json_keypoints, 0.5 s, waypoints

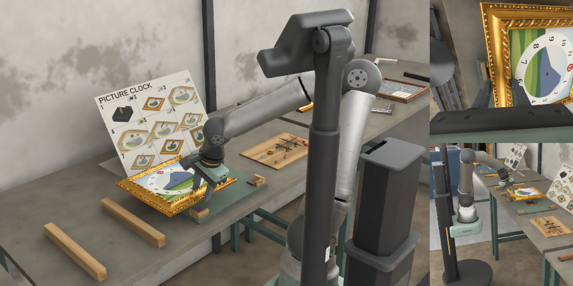R 397 20 79, 33 0 -94, 94 0 33, 39. Base. Camera -457 782 764, 65 -63 -42, -70 -71 -3
{"arm": {"points": [357.4, 20.9, 191.9, 369.6, 20.4, 68.9, 425.0, 20.3, 88.5]}, "base": [0.0, 0.0, 0.000]}

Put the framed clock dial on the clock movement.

{"arm": {"points": [358.9, -16.8, 192.6, 376.8, -17.8, 71.5, 422.7, -18.2, 88.2]}, "base": [0.0, 0.2, 0.000]}
